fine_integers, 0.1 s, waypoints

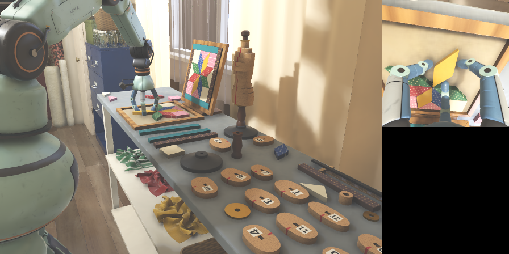R 405 462 22, 0 0 -100, 38 93 0, 56, tips 0 -36 146, 31 18 146, -31 18 147. Base. Camera 29 -767 394, 41 85 -33, 90 -43 -1
40529,46164,2245,6046,30816,-53,5630,0,-3627,14638,3129,1784,14626,-3137,1801,14678,0,0,0

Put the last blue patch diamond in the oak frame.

40115,45819,3546,6054,30861,-267,5553,0,-3650,14638,3157,1787,14620,-3221,1755,14672,0,-27,0
